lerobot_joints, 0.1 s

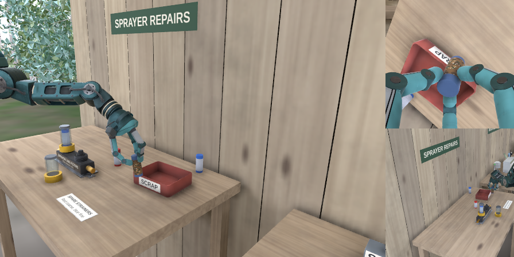R joints 56 28 63 -34 -41 -126, 376 -510 123, 18 -30 -94, 2 95 -30, 23, tips 0 -19 152, 17 10 152, -17 10 152. Torso joints 840. Base. Camera -202 -1109 452, 80 53 -27, 56 -83 2
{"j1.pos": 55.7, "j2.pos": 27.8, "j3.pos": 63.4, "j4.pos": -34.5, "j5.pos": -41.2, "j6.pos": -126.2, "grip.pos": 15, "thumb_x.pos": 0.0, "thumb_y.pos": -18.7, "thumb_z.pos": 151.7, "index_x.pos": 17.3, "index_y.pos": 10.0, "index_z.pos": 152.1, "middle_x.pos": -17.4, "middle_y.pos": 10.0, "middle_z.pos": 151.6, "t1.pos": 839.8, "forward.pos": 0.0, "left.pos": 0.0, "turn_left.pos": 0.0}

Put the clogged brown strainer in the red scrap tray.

{"j1.pos": 55.9, "j2.pos": 27.6, "j3.pos": 64.0, "j4.pos": -34.1, "j5.pos": -41.4, "j6.pos": -126.7, "grip.pos": 5, "thumb_x.pos": 0.0, "thumb_y.pos": -12.1, "thumb_z.pos": 149.1, "index_x.pos": 7.1, "index_y.pos": 3.9, "index_z.pos": 146.9, "middle_x.pos": -7.3, "middle_y.pos": 4.0, "middle_z.pos": 146.6, "t1.pos": 839.8, "forward.pos": 49.5, "left.pos": -0.1, "turn_left.pos": -0.2}
